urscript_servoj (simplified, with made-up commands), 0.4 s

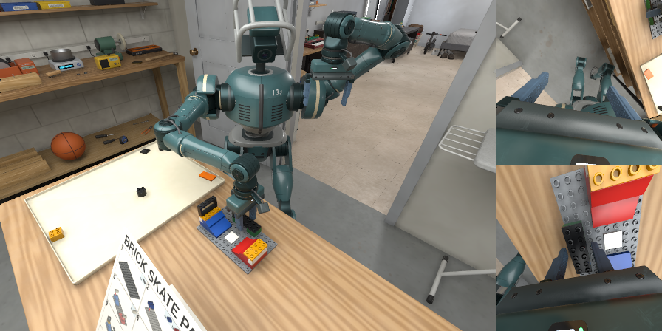R joints 90 17 -89 74 -90 91 11, 531 -59 32, -1 0 -100, 72 -69 -1, 45. L joints -18 135 63 110 -37 101 -122, 296 192 321, 0 0 -100, 0 -100 0, 110. Torso joints 263. Base. Camera 1036 -52 626, -80 0 -60, 0 100 0
right: servoj([1.5627, 0.2938, -1.5543, 1.2861, -1.5714, 1.5839, 0.1853])
right: rq_move(151)
left: servoj([-0.3214, 2.3645, 1.0942, 1.9214, -0.6381, 1.7592, -2.1231])
left: rq_move(0)
set_torso([0.263])
set_base([0.000, 0.000, 0.0000])

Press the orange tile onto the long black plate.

right: servoj([1.6339, 0.2894, -1.5167, 1.2806, -1.5290, 1.6531, 0.1878])
right: rq_move(131)
left: servoj([-0.3213, 2.3639, 1.0940, 1.9232, -0.6387, 1.7580, -2.1226])
set_base([0.000, 0.000, 0.0003])
